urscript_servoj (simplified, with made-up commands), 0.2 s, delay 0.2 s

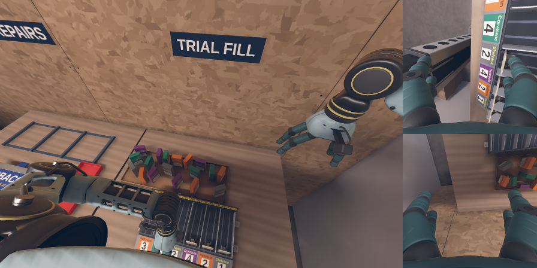R joints 99 50 -85 109 100 -99 -30, 441 -181 443, 0 0 -100, 0 100 0, 112, tips 19 -66 131, 19 66 131, -19 66 131, -19 -66 131. L joints 30 54 -90 130 -126 80 83, 129 146 129, -39 -3 -92, 92 8 -39, 112, tips 19 66 131, 19 -66 131, -19 -66 131, -19 67 131. Torso joints 939. Base. Head 17 49. Camera 128 23 786, 63 20 -75, 30 -95 0
right: servoj([1.7350, 0.8675, -1.4922, 1.9012, 1.7391, -1.7290, -0.5194])
right: rq_move(0)
right: set_thumb([0.019, -0.066, 0.131])
right: set_index([0.019, 0.066, 0.131])
right: set_middle([-0.019, 0.066, 0.131])
right: set_ring([-0.019, -0.066, 0.131])
left: servoj([0.5255, 0.9408, -1.5685, 2.2715, -2.1922, 1.4025, 1.4541])
left: rq_move(0)
left: set_thumb([0.019, 0.066, 0.131])
left: set_index([0.019, -0.066, 0.131])
left: set_middle([-0.019, -0.066, 0.131])
left: set_ring([-0.019, 0.067, 0.131])
set_torso([0.939])
set_base([0.000, 0.000, 0.0000])
set_head([0.3014, 0.8492])

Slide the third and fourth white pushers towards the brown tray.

right: servoj([1.7367, 0.8654, -1.4910, 1.8975, 1.7408, -1.7310, -0.5205])
left: servoj([0.4837, 0.7773, -1.6339, 2.1813, -2.2833, 1.3935, 1.5517])
left: set_thumb([0.019, 0.067, 0.131])
left: set_ring([-0.019, 0.066, 0.130])
set_torso([0.937])
set_base([0.000, 0.000, -0.0003])
